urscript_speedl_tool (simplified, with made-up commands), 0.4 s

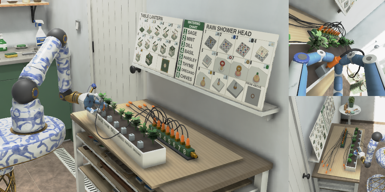R -203 634 1775, 86 8 -51, -47 -27 -84, 7, tips 0 -15 134, 7 8 131, -5 7 131. Base. Camera 1623, 0 31 95, 100 0 0

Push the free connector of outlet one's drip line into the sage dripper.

speedl(in_tool([-0.022, -0.005, 0.004, 0.00, 0.00, 0.00]), a=5)
rq_move(255)
set_thumb([0.000, 0.003, -0.001])
set_index([-0.002, -0.002, -0.003])
set_middle([0.002, -0.001, -0.002])
set_base([0.000, 0.000, 0.000])
